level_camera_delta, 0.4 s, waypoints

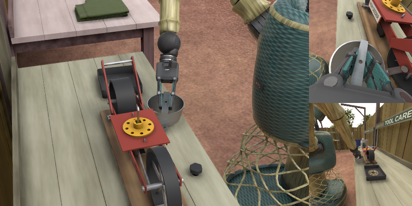R 40 788 1181, -6 67 -74, -100 0 8, 22. Camera 861, 0 55 83, 100 0 0

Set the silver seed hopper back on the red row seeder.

R513353445500484500479
